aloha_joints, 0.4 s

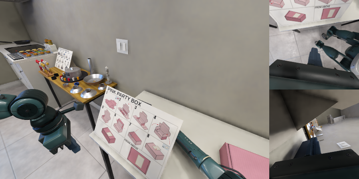R joints 30 14 -35 58 -48 39 -13, 604 -26 858, 53 85 0, 7 -4 100, 0. L joints 119 66 -124 133 102 -65 0, 328 202 981, -1 -26 -97, -87 -48 14, 0. Torso joints 412. Base. Camera 118 -1 1360, 84 -1 -55, -1 -100 0
[2.079, 1.159, -2.160, 2.317, 1.779, -1.131, -0.003, 0.00, 0.530, 0.252, -0.613, 1.017, -0.832, 0.676, -0.229, 0.00, 0.412, 0.000, 0.000, 0.000]

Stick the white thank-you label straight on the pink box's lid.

[2.079, 1.158, -2.160, 2.317, 1.779, -1.131, -0.003, 0.00, 0.533, 0.256, -0.615, 1.024, -0.828, 0.675, -0.213, 0.00, 0.412, 0.000, 0.000, 0.000]
